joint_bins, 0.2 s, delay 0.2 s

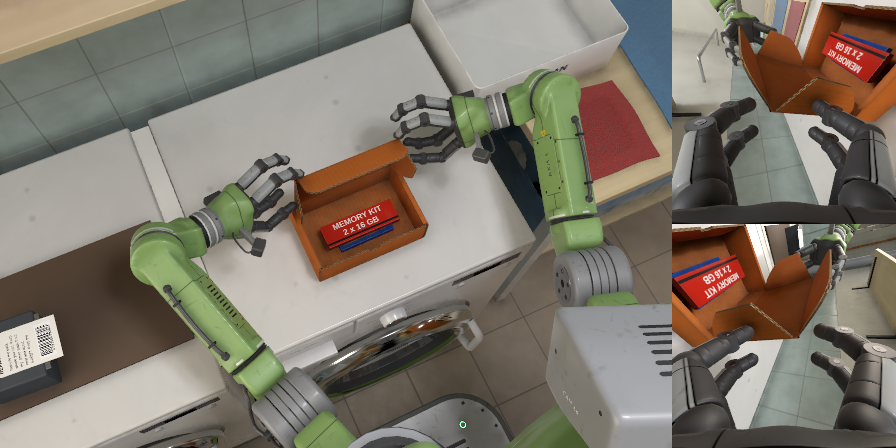R joints 17 -2 59 47 110 -117 -30, 592 -104 184, 27 90 -33, 22 28 93, 63, tips 18 -40 140, 18 40 140, -18 40 140, -18 -39 140. L joints 18 5 49 54 114 -122 -25, 593 116 187, 24 -91 -33, -21 28 -93, 62, tips 18 39 146, 18 -39 147, -18 -40 147, -18 39 146. Torso joints 718. Base. Camera 103 255 1274, 33 -16 -93, -42 -91 0

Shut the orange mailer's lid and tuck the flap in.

130 110 124 147 130 139 95 129 128 128 128 128 128 128 128 128 128 128 128 128 131 111 124 146 129 139 95 128 128 128 128 128 128 128 128 128 128 128 128 128 128 128 128 128
